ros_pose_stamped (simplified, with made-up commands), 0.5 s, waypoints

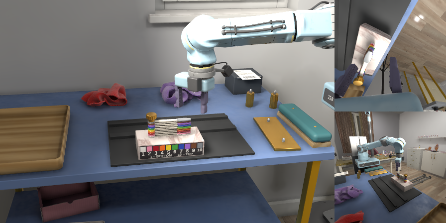R 712 174 151, -4 5 -100, -64 76 7, 72. Camera 960 1059 547, -16 -90 -41, -99 17 1
pose: {position: {x: 0.7123, y: 0.1742, z: 0.1507}, orientation: {x: 0.342, y: -0.939, z: -0.032, w: 0.012}}
gripper: {position: 0.0717}

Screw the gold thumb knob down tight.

finished: true
